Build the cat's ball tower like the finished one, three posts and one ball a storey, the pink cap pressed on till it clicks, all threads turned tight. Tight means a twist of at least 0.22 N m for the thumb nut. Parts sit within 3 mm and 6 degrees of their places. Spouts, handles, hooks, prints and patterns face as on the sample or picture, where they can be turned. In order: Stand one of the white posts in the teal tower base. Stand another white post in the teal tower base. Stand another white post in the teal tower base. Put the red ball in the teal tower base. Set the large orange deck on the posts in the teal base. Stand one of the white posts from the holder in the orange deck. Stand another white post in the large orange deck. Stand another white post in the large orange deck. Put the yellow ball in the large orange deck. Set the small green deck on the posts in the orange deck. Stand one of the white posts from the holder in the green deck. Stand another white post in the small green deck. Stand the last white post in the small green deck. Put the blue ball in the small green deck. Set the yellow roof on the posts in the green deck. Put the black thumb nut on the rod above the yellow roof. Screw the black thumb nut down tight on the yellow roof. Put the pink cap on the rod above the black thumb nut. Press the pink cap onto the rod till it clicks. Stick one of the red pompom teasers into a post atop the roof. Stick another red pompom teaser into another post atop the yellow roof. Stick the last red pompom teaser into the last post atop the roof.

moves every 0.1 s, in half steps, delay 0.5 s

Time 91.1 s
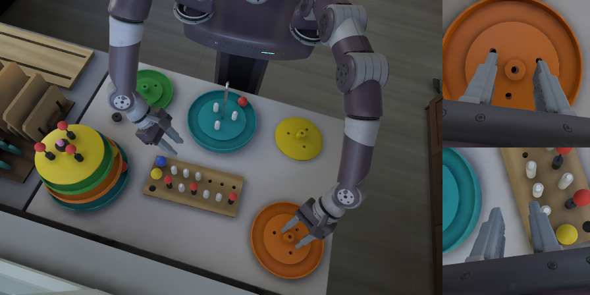C565 R476692336554582479463500407032e461590388 L562705275461586466434500575045e582615352

hold
R501498502
hold
hold
L499510503
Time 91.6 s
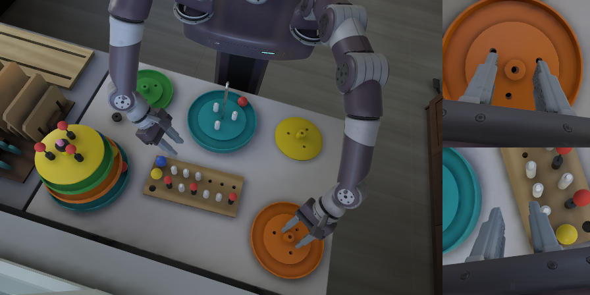C565 R476692336553582479463500407032e462590388 L562705275461586466434500575045e582615352

L497524502
L497532502
L499530503
L499518503
hold
L501498502
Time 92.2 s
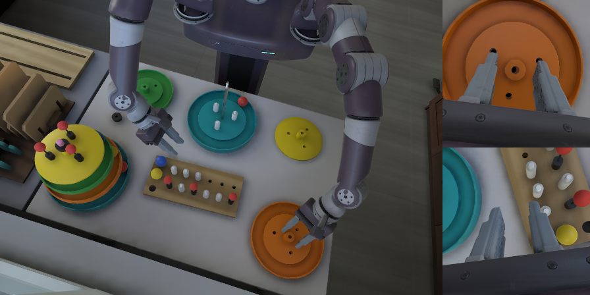C565 R476692336553582479463500407032e462590388 L562706275461586466434500575045e582616351

L501498502
L501498502500500500460
L499498503500500500460
L499498503500500500469
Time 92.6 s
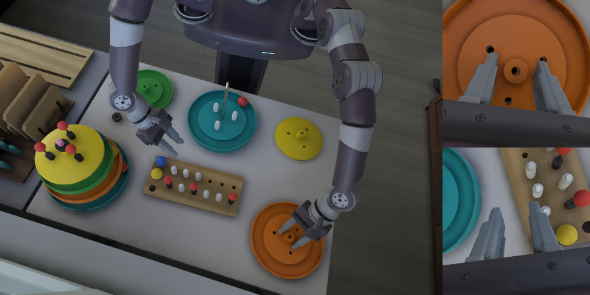C565 R476692336553582479463500407032e462590388 L562712275461586466434500575045e582621351

hold
L499496503
L499484503
L499468503
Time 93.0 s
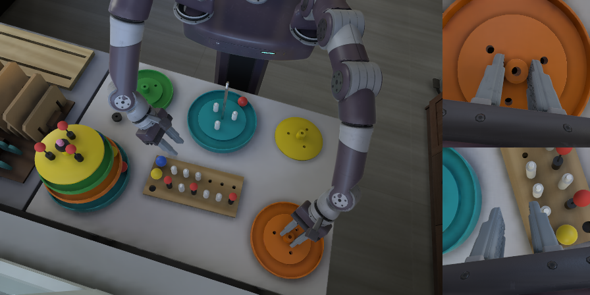C565 R476692336553582479463500407032e462590388 L562712275461586466434500575026e582621351

L495444511
L490428524500504500500
L477422548500508500500
L466428570501512502500
L459432584501514502500
